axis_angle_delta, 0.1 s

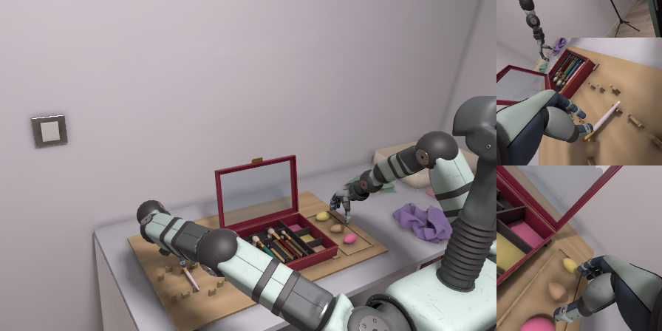R 567 -241 929, -1 0 -100, 98 -18 0, 72, tips 13 -3 105, 18 81 105, 3 81 105, -10 83 102. L 582 304 916, 1 0 -100, 1 100 0, 5, tips 12 -27 105, 13 -52 106, 5 -37 62, -8 -34 55. Base. Camera -226 695 1670, 74 -51 -45, -53 -84 8

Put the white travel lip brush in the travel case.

right position: 0.0 0.0 0.0; gripper: 7.2; thumb: 0.0 0.0 0.0; index: 0.0 0.1 0.0; middle: 0.0 0.0 0.0; ring: 0.0 0.0 0.0
left position: 0.0 -0.1 0.0; gripper: 0.5; thumb: 0.0 0.1 0.0; index: 0.0 0.0 0.0; middle: 0.0 0.0 0.0; ring: 0.0 0.0 -0.1
base: 0.0 0.0 0.0
